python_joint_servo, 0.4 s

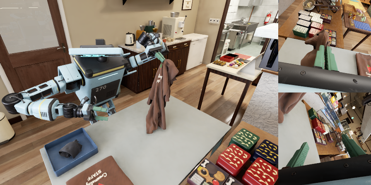R joints 79 87 -66 139 -15 -7 24, 458 -213 1082, 70 71 -10, 29 -15 95, 84. L joints 146 48 -73 118 70 -94 66, 505 207 1328, 88 -1 -48, -1 -100 -1, 5. Torso joints 426. Base. Camera 1108 -527 1649, -64 57 -51, 66 75 0
right.servo_j([1.371, 1.517, -1.151, 2.426, -0.265, -0.123, 0.415])
right.gripper.move(0.084)
left.servo_j([2.550, 0.837, -1.276, 2.066, 1.228, -1.634, 1.155])
left.gripper.move(0.005)
torso.move(0.426)
base.move(0.000, 0.000, 0.000)

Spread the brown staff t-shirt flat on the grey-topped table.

right.servo_j([0.966, 1.501, -0.755, 2.402, -0.888, -0.056, 0.942])
left.servo_j([2.620, 0.819, -1.268, 2.023, 1.248, -1.645, 1.128])
left.gripper.move(0.004)
torso.move(0.425)
